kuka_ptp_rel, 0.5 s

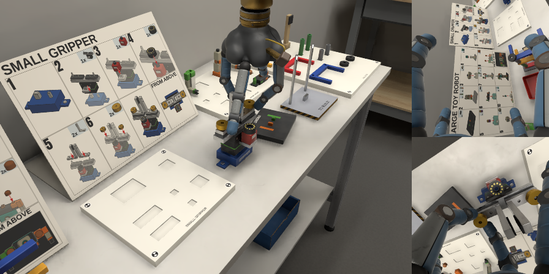R joints 44 80 -89 98 80 -92 32, 705 -207 975, 0 0 -100, 93 37 0, 21, tips 0 -20 179, 137 0 165, 1 20 179, -141 0 162. L joints 80 55 -50 98 102 -89 33, 659 499 1186, 51 -70 -50, -86 -48 -19, 195, tips 0 110 179, 110 0 179, 0 -110 179, -110 0 179. Torso joints 355. Camera 296 391 1387, 55 -60 -58, -75 -67 -1

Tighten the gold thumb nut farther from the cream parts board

R: PTP_REL {A1 -0.10, A2 -2.69, A3 2.38, A4 0.00, A5 -2.33, A6 -2.67, A7 51.08}
R: GRIP(5.5)
R: SET_index({index_x -4.7, index_y 0.0, index_z 2.8})
R: SET_middle({middle_x -0.7, middle_y -0.8, middle_z -0.3})
R: SET_ring({ring_x 3.5, ring_y 0.0, ring_z 2.7})
L: PTP_REL {A1 0.01, A2 -0.06, A3 -0.04, A4 0.00, A5 -0.05, A6 0.01, A7 -0.05}
